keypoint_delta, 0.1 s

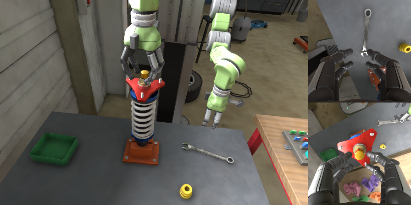R -16 305 478, 0 100 1, 91 0 -42, 34, tips 18 -25 146, 18 25 146, -18 25 146, -18 -25 146. L 268 551 539, 0 100 0, -35 0 -94, 33, tips 18 25 147, 18 -24 147, -18 -24 147, -18 24 147. Base. Camera 726, 4 65 76, 100 -6 0

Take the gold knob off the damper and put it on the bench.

R500501501505500495497499499t500503500i500497500m500497500r500503500 L500500500498500496502500504t500500500i500500500m500500500r500500500 B500500500
